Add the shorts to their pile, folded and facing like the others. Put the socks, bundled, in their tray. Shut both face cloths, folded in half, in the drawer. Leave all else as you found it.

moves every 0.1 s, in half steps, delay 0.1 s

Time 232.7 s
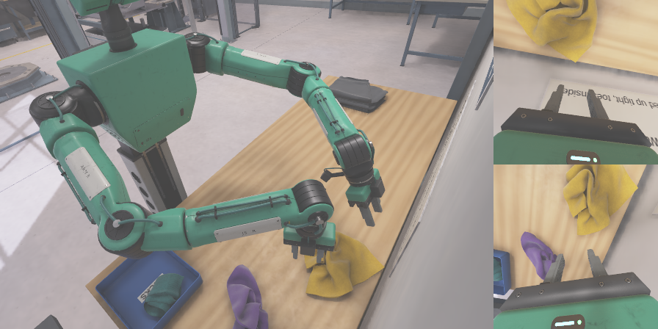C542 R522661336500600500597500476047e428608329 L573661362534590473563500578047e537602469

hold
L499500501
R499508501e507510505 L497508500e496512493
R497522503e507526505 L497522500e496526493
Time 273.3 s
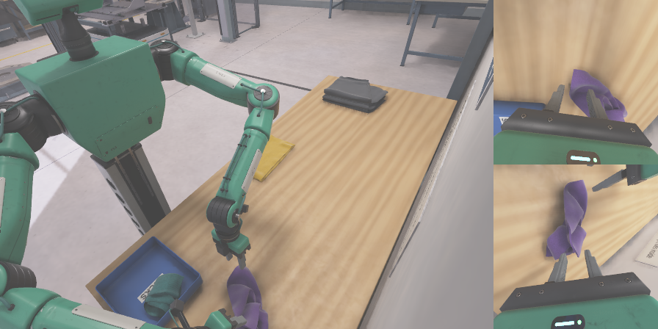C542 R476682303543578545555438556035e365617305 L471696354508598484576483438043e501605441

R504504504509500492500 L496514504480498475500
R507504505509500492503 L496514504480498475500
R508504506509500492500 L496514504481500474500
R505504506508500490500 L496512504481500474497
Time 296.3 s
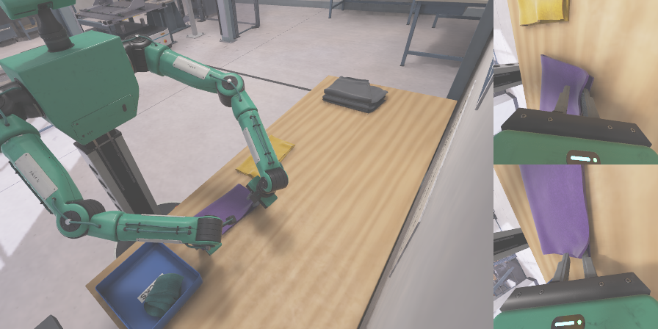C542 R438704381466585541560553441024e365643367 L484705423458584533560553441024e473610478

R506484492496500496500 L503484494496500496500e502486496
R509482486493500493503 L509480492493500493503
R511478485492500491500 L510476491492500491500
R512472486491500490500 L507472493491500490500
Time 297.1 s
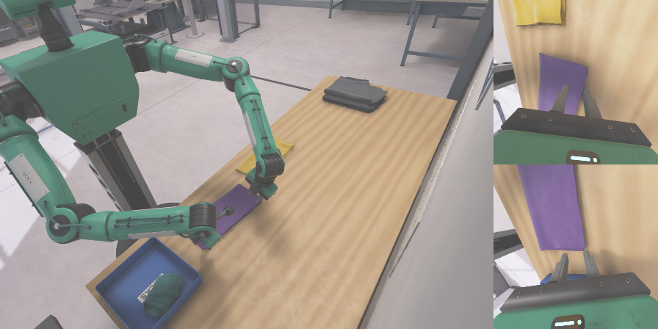C542 R443693376480594528567534434030e360641361 L487694420472594520567534434030e480597488

R504460496484500485500 L499458499484500482500
R503464497487500485500e488490481 L499462499485500487500
R499480499
R499492499499500499500 L499494501499500499500
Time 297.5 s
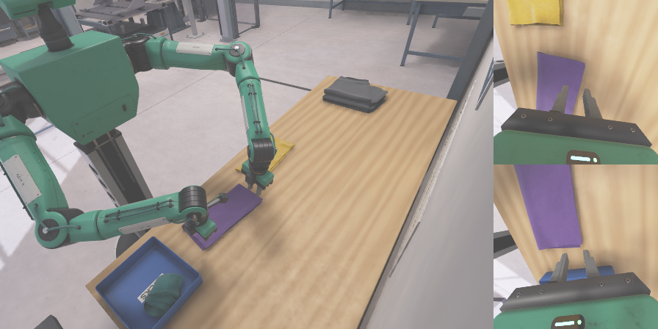C542 R444686375489598519570521432030e357640357 L487687420482598511570521432030e483589495

hold
hold
B499501500
L496496501 B493505500
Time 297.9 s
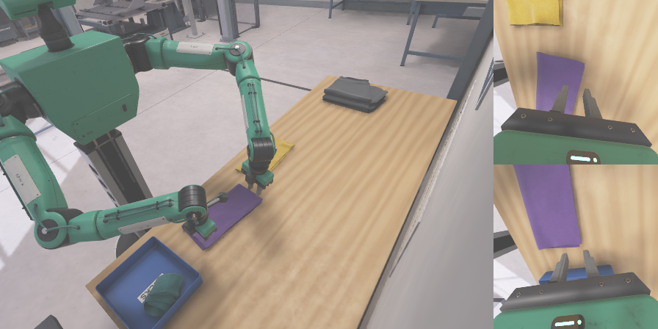C542 R444686375488598519570521432030e357639357 L488687420482598511570521432030e483589496

R497498503 B484511500
R495496507499500499500 B475518500
B467524500
B459529500
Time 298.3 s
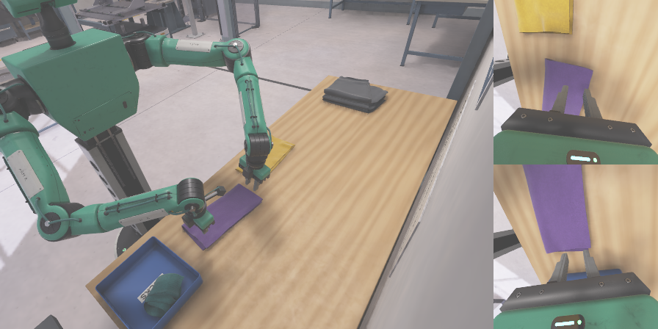C542 R440686387489598519570521432030e353640369 L484687432482598511570521432030e480589508

R500498503 B453533500
B450535499
B449536499
B448537500
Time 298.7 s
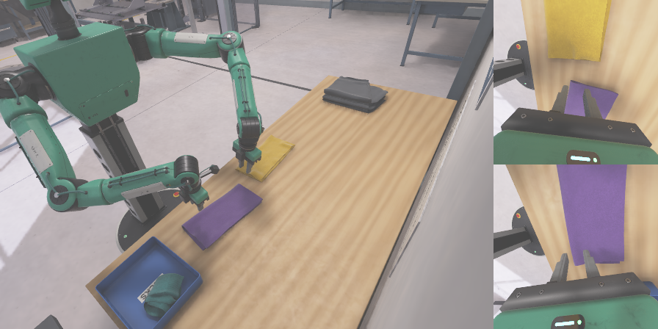C542 R433686413489598518570521432030e346640395 L477687457482598511570521431030e473589533

B450536500
B454532500
B460528500
B467523500
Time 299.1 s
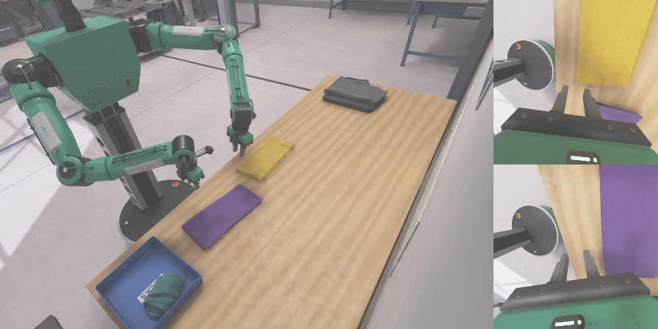C542 R427686438489598518570521432030e340640419 L470687482482598511570521431030e466589557

B476517500
B485511500
hold
hold
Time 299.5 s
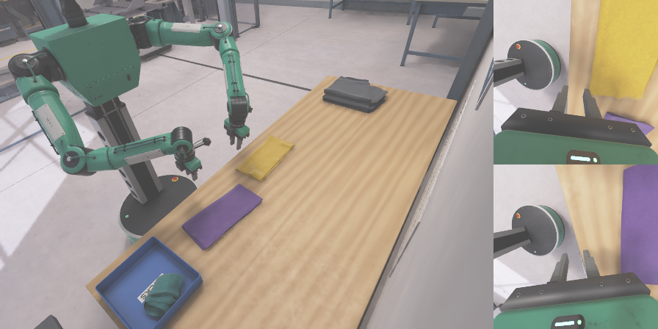C542 R424686446489598518570521432030e338639428 L468687490482598511570521431030e464589565

hold
hold
hold
hold
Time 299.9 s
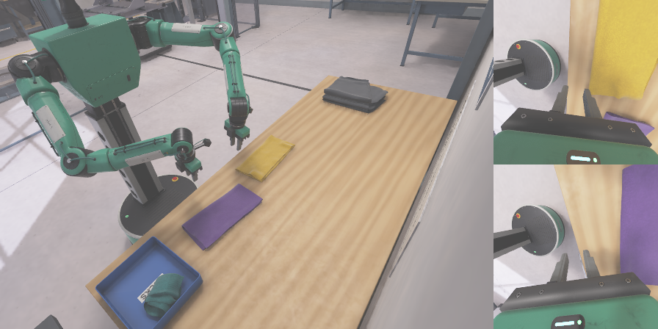C542 R424686446489598518570521432030e338640427 L468687490482598511570521431030e464589566

hold
hold
hold
hold
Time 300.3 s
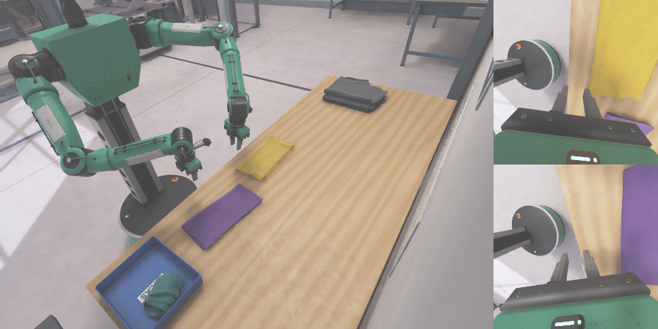C542 R425686445489598518570521432030e338640427 L468687490482598511570521431030e464589565

R484500501496486498500
R473504500490472495500
R470508500489466494500
R473506500492466494500
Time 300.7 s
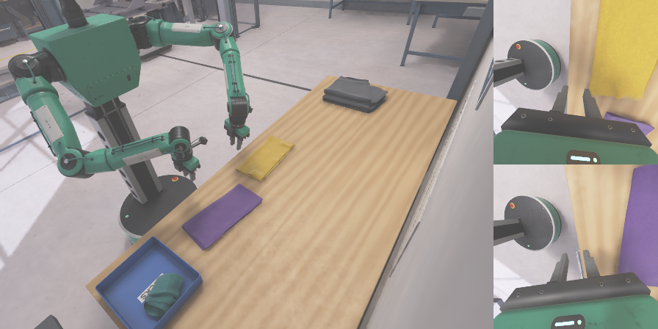C542 R420687445489599511581515444030e334640425 L468687490482598511570521431030e464589565

R472506499490468495500
R473506500490468495503
R473506500490466495500
R472506501490466495500
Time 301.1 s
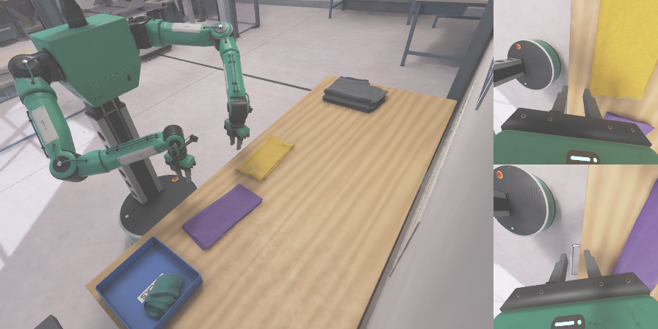C542 R414689445492600500595508469033e329640422 L468687490482598511570521431030e464589565

R472506499490468495500
R473506500490468495500e478490482
R473506500490466495500
R473504500490466495500
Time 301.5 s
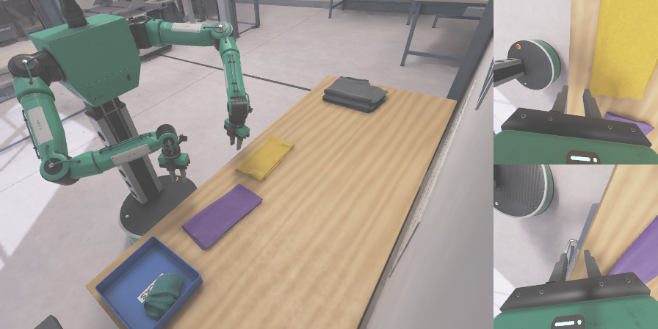C542 R409691445496600492599503490033e323638418 L468687490482598511570521431030e464589565

R474506502492468494500
R474506502492468494500
R474504502490468495500
R473504500490468495500
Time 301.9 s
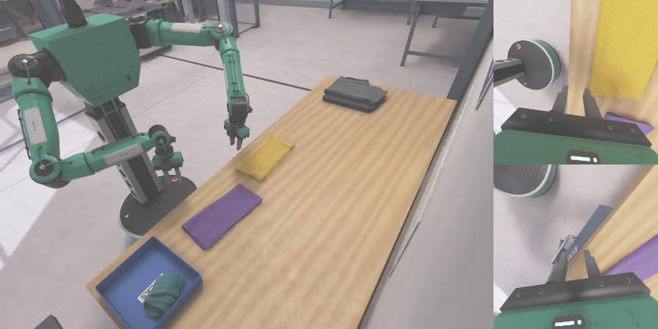C542 R404692445503599485599499515033e317638415 L468687490482598511570521431030e464589565

R476506500490466495500
R474506502490466495500
R474504502490468495500e475486482
R474504502490468495500
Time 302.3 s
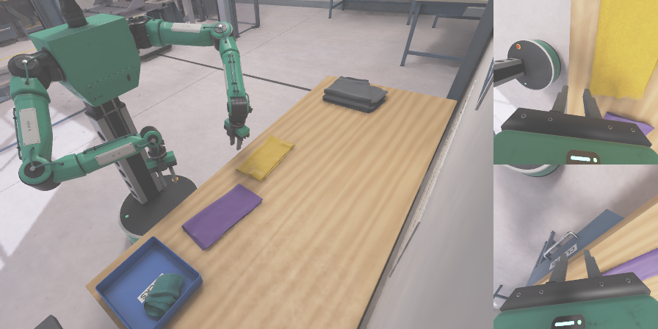C542 R398694445511597480592498540033e311636411 L468687490482598511570521431030e464589565

R474506502490468495500
R476508503490468495503
R476506500490468495500
R477506502490466495500
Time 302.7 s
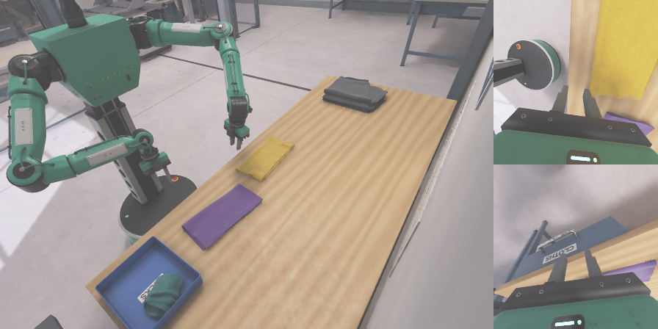C542 R393696445521595477579498562036e304634408 L468687490482598511570521431030e464589565

R479510500490466495500
R479512498490468495500
R480516496486470499500e483488491
R482518492479472503500e497490494
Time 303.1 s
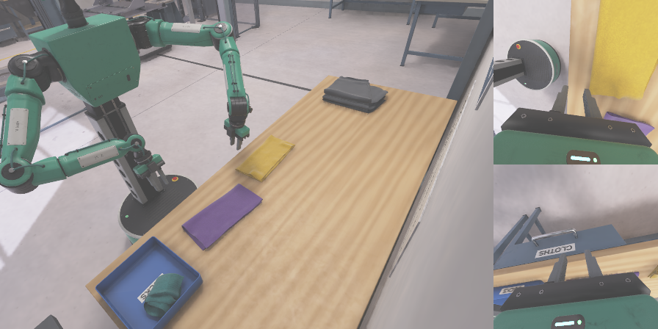C542 R389699444529592475561503580036e298631406 L468687490482598511570521431030e464589565

R485520489477474505500e503494497
R484522488478474506503
R485522487477474507500
R486524488476474506500
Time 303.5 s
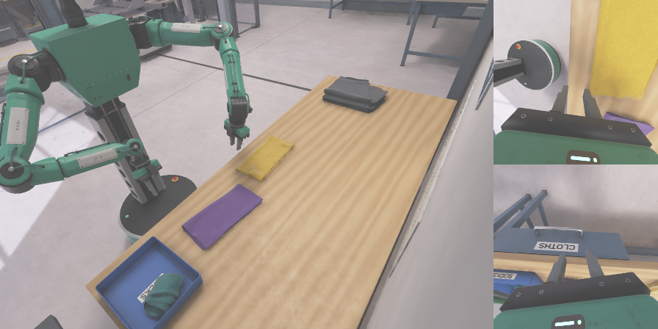C542 R385704442531588465542520588039e298630405 L468687490482598511570521431030e464589565

R488524487477474505500
R488524487477472505500
R488524487476472506500
R486526488477474507500
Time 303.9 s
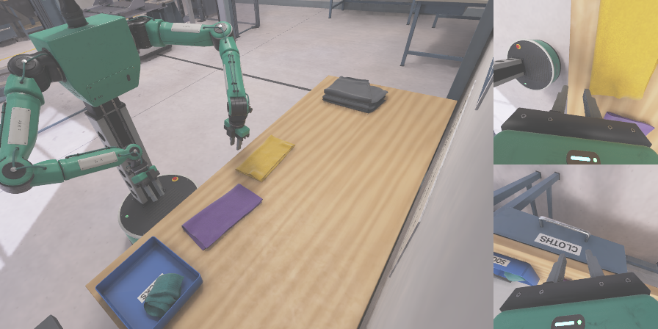C542 R383710438536583457522538590039e298631405 L468687490482598511570521431030e464589565

R486526488478474506500e506496497
R488524487477474505500
R489524488477474505500
R488524490478474506503
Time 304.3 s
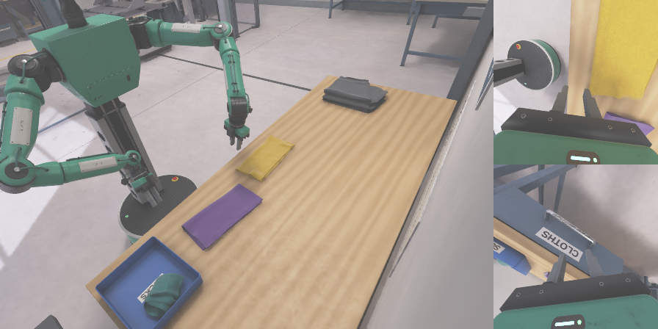C542 R380716435543576450500555584039e298631405 L468687490482598511570521431030e464589565

R486524488477474507500
R488524490476472506500
R488524490477472505500
R488524490478474506500e507498502
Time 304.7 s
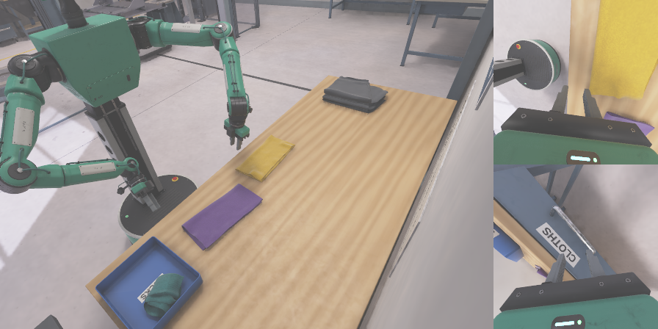C542 R378722432550569448480568570042e297631406 L468687490482598511570521431030e464589565

R488524490478474506500e510498502
R491524490477474505500e507502502
R489526488476474506500e506506503
R489524491477474507503
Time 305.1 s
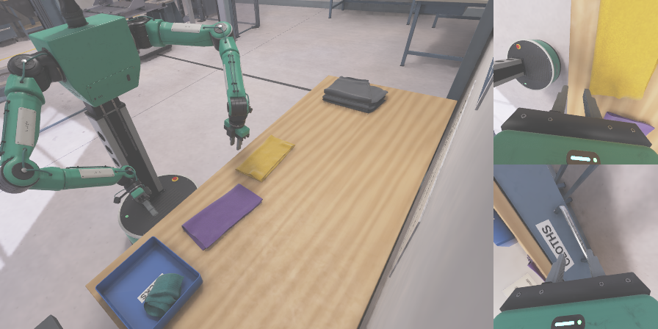C542 R376727430557563447466577554042e299631406 L468687490482598511570521431030e464589565

R489524491478474506500e491510505
R489522491480474505500e480516508
R490512495487484504500e486510505
R496502498
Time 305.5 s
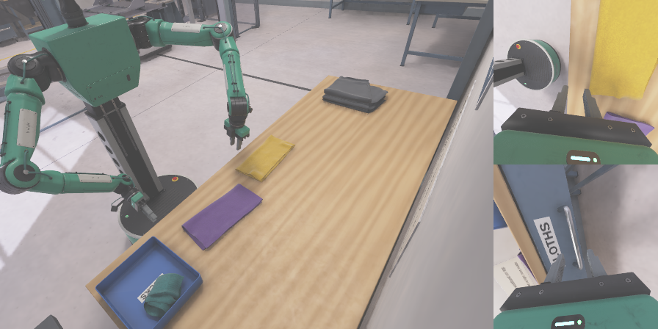C542 R374732428564558449455582536045e296634407 L468687490482598511570521431030e464589565

hold
hold
hold
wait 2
R500498503499500499500
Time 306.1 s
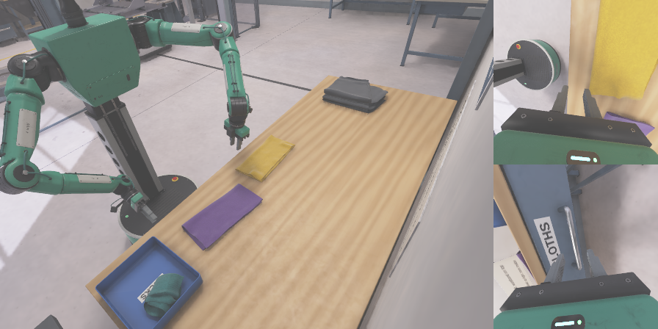C542 R374732428564558449455582536045e296634407 L468687490482598511570521431030e464589565

hold
hold
hold
R512510492500500500496
R524520481500500500494
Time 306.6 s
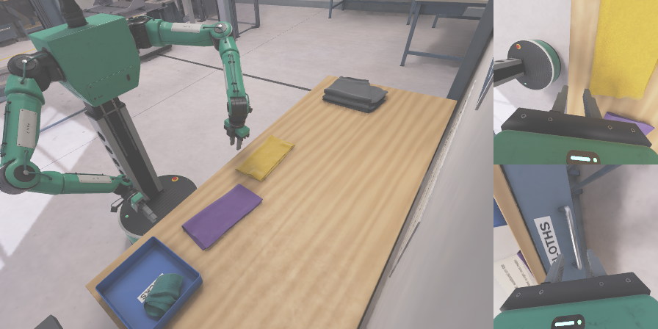C542 R374732428564557449455582536045e297634408 L468687490482598511570521431030e464589565

R527522479
R527522479500500500497
R528522480
R525520480e527506508
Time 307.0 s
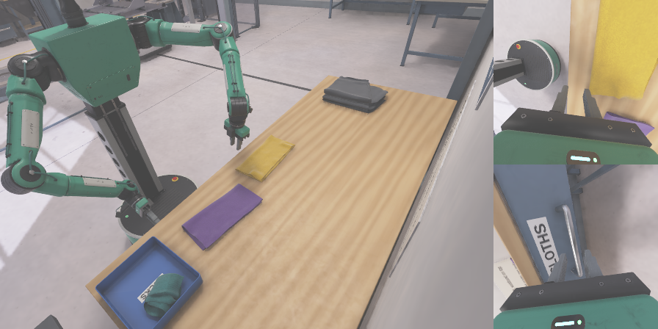C542 R382738422564557449456582536036e301637410 L468687490482598511570521431030e464589565

R519518483
R518516487
R518514487
R516512488500500500497
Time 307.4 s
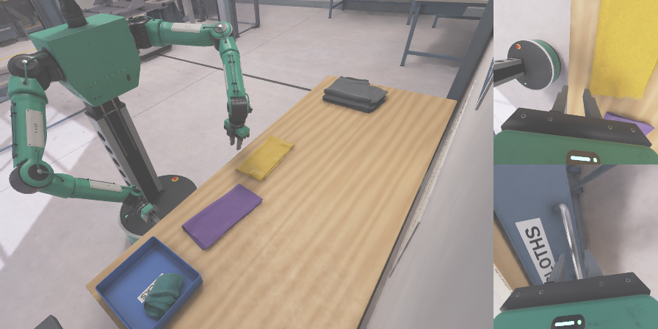C542 R386742419564557449455582536036e304638411 L468687490482598511570521431030e464589565

R507506493
hold
hold
R499498501500500500467
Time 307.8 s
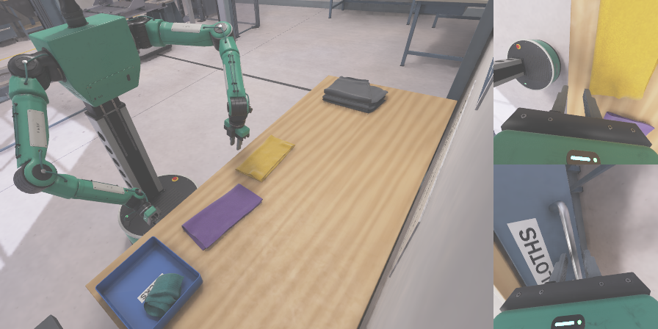C542 R387743417564557449455582536033e305639412 L468687490482598511570521431030e464589565

hold
R497502503
hold
hold
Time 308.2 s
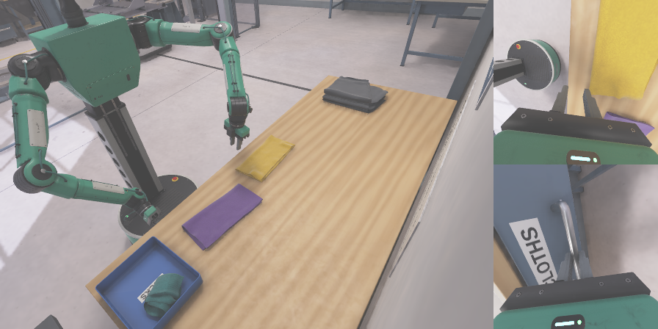C542 R388743417564557449455582535014e305639412 L468687490482598511570521431030e464589565

hold
R493500507
R488498511
R478498517
R471498524
R462498532e489502499
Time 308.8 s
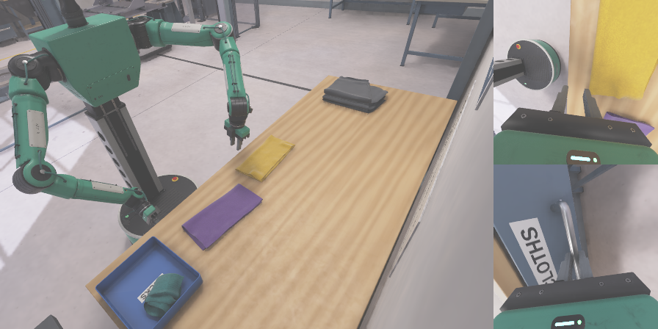C542 R385743419564557449455582535014e303639412 L468687490482598511570521431030e464589565

R456498538e486504499
R448498541e479508500
R443498547e474510502
R438498551e473512506
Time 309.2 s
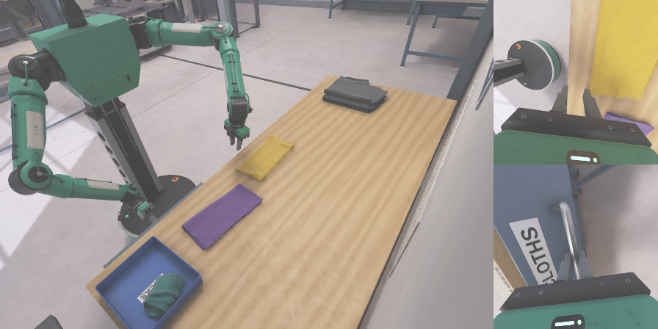C542 R373743428564557449455582535014e298641412 L468687490482598511570521431030e464589565

R438498551e473512506
R440498549e474512507
R440498549e460518512
R440498549e447522516
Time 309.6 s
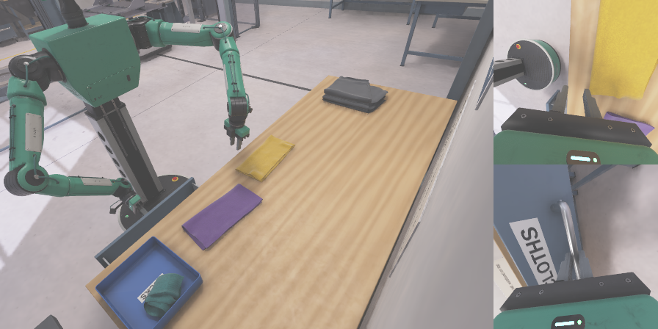C542 R362743438564557449455582535014e291644414 L468687490482598511570521431030e464589565

R438498551
R443500547
R448500544
R456500538e487510509
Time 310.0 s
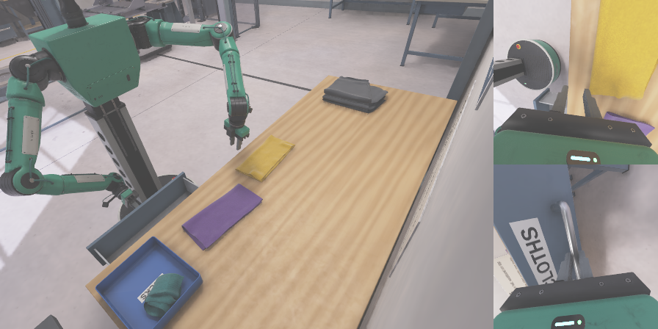C542 R349743448564557449455582535014e283648417 L468687490482598511570521431030e464589565

R462500532
R470500527
R476500522
R485500513
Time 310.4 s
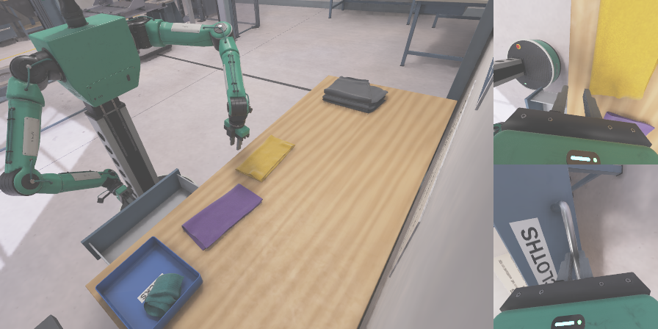C542 R342743454564557449455582535014e280650419 L468687490482598511570521431030e464589565

hold
hold
R492500510
R484500515
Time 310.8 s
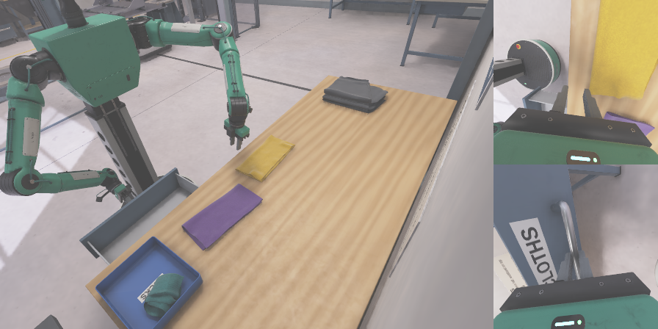C542 R341743455564557449455582535014e280650419 L468687490482598511570521431030e464589565

R476500522
R473500524
R473500524
R475500523e471508513
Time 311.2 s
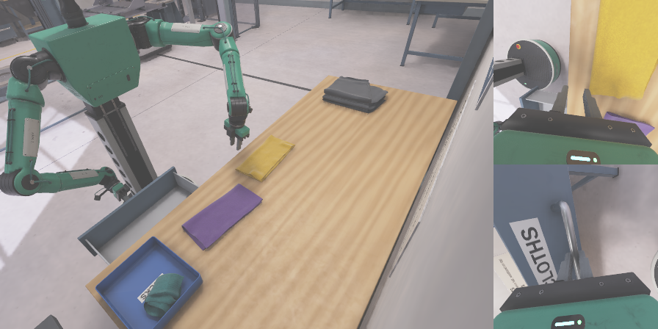C542 R336743459564557449455582535014e277651421 L468687490482598511570521431030e464589565

R475500523e468508513
R475500523e484506509
R478500520
R482500516
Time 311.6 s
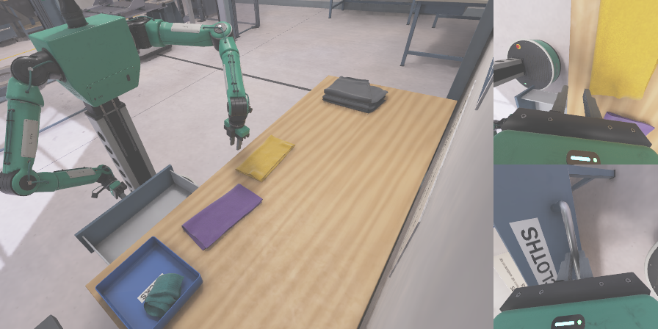C542 R331743463564557449455582535014e273653423 L468687490482598511570521431030e464589565

R490500512
R495500507
hold
hold
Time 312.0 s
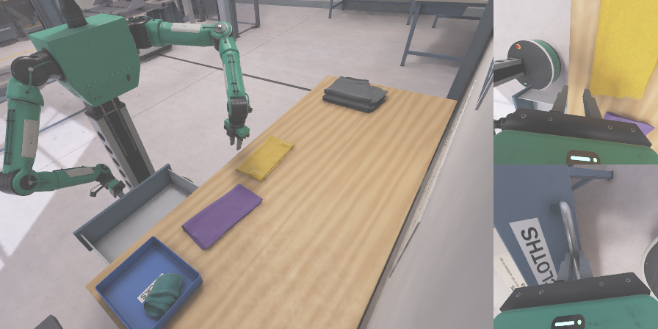C542 R329743464564557449455582535014e272653424 L468687490482598511570521431030e464589565

R494500508
R487500512
R481500517
R479500519
R479500519
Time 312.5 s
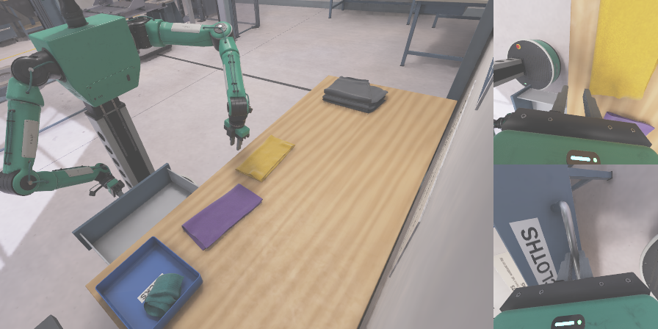C542 R326743466564557449455582535014e270654425 L468687490482598511570521431030e464589565

R481500517
R482500516
R484500515
R485500513
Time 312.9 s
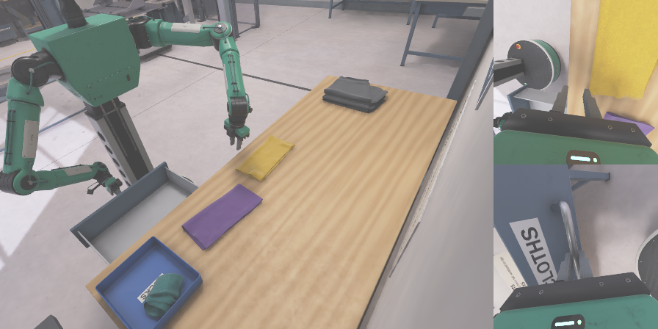C542 R323743469564557449455582535014e269655427 L468687490482598511570521431030e464589565

R490500512
R492500510
R497500506
Re509500498
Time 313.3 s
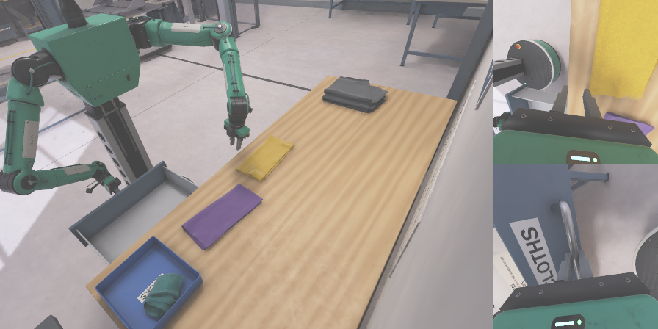C542 R321743471564557449455582535014e268656427 L468687490482598511570521431030e464589565

hold
hold
R500500503503502500522
hold
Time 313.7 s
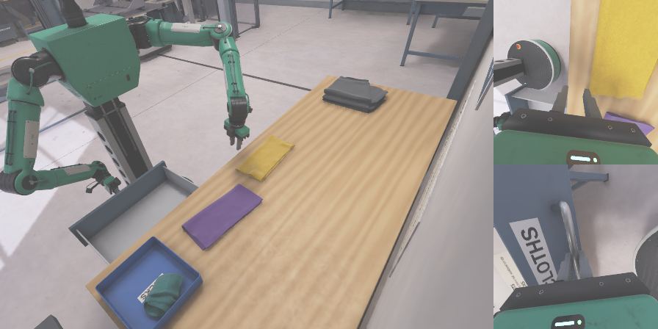C542 R321743471564557449455582535015e269656427 L468687490482598511570521431030e464589565

hold
hold
R497496503
R484486512
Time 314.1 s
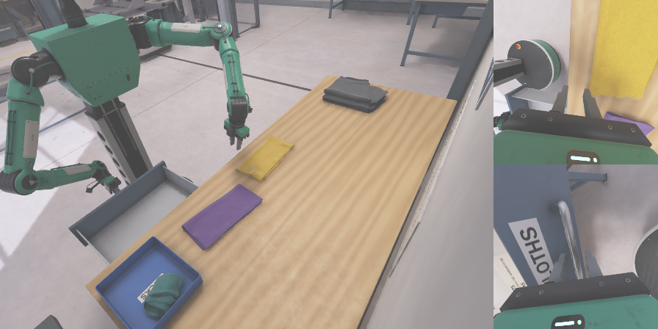C542 R321743471564558449455582537036e269656427 L468687490482598511570521431030e464589565

R471474524500500500504e473498506
R465468529e466496507
R466470525e464496508
R481482515e476498506
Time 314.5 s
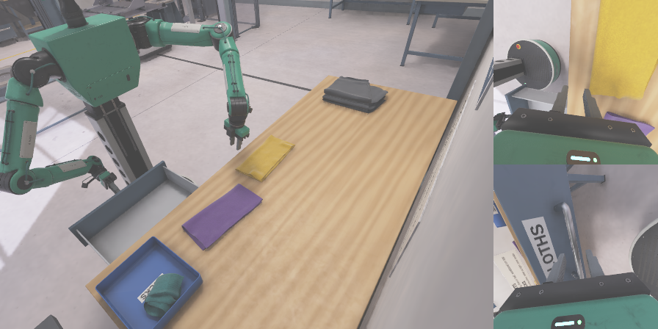C542 R314737476563558449455582537040e262655429 L468687490482598511570521431030e464589565

R494494505
hold
hold
hold
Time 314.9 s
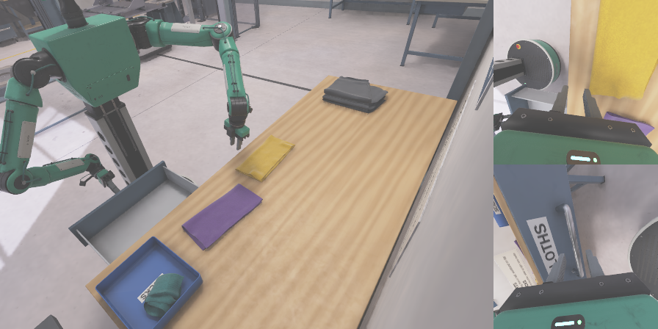C542 R313736477564558449455582537040e260655429 L468687490482598511570521431030e464590565

hold
R501464501503500503500
R504430502504500507500
R504418499505500509500e489462467
R507420496507500507503e492460467 L499498501
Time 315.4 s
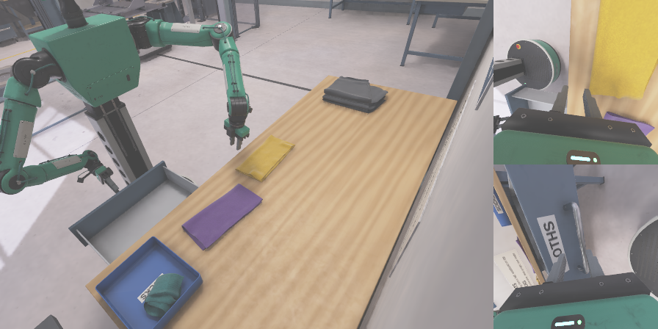C542 R314726477561561450452579538040e258649424 L468687490482598511570521431030e464590565

R515424492507500507500e493462469 L499498499
R522428488507502507500e496464471 L497498497
R534436480507502507500e501462469 L497498494499500499500
R545442472508500509500e509460468 L499496490496500496503
